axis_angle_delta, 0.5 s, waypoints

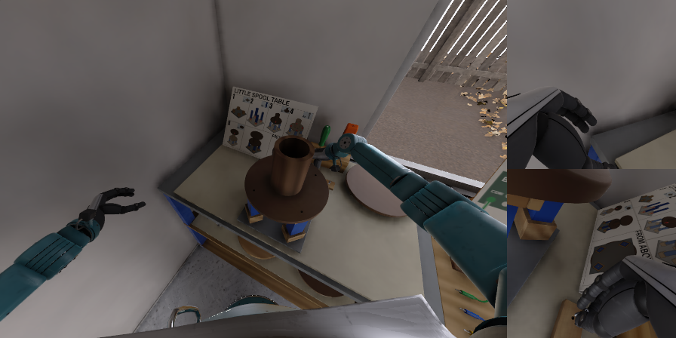R 597 -300 65, 0 0 -100, 76 65 0, 3, tips 16 36 125, 24 54 125, 6 55 125. L 457 344 156, 58 -58 -57, -71 -71 0, 57, tips 15 -11 124, 21 -83 125, 4 -83 125. Base. Head -6 48. Camera 126 -8 626, 66 -7 -74, -10 -99 0

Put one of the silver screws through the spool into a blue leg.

right position: -0.3 1.6 10.1; rotation: 0.06 0.01 1.00 5.7; gripper: 0.1; thumb: 0.0 0.1 0.0; index: 0.0 0.0 0.0; middle: 0.0 -0.1 0.0
left rotation: 0.16 0.41 -0.90 0.1; thumb: 0.0 0.0 0.0; index: 0.0 0.1 0.0; middle: 0.0 0.0 0.0
head: 0.1 0.0
